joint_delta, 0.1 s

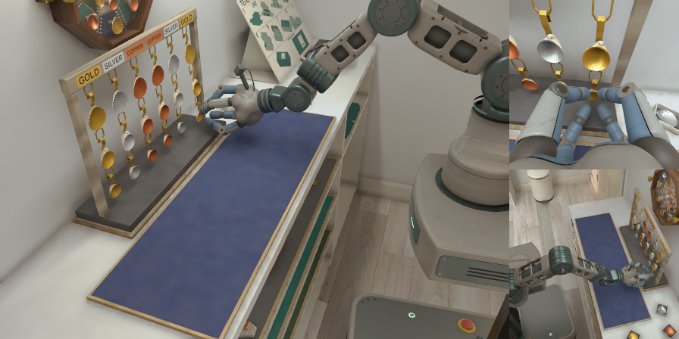R joints 105 -98 58 88 -2 -36 128, 690 -233 77, 94 -8 -34, -29 -74 -61, 25, tips 0 -22 157, 21 0 157, 0 21 156, -22 0 157. Torso joints 513. Base. Camera 287 772 631, 22 -79 -57, -97 -26 -2

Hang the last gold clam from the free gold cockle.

R561448431584489486490504t500499501i502500500m500503501r497500501 T498
